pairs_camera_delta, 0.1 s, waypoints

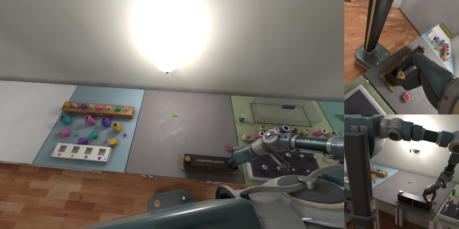R 323 246 712, 1 54 84, -96 23 -13, 18, tips 11 30 124, 24 61 124, 5 64 125, -10 43 56, -22 42 51. Base. Camera 822, 0 -52 -85

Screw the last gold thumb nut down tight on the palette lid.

position x=-1 y=-1 z=+0 rotation rx=+0.0 ry=+2.6 rz=+4.3 grip=-15 thumb thumb_x=+14 thumb_y=+27 thumb_z=-10 index index_x=-1 index_y=-9 index_z=-3 middle middle_x=+1 middle_y=-12 middle_z=-5 ring ring_x=+0 ring_y=+0 ring_z=+0 little little_x=+1 little_y=-1 little_z=+1 | base forward=+1 left=+0 turn_left=+0.0
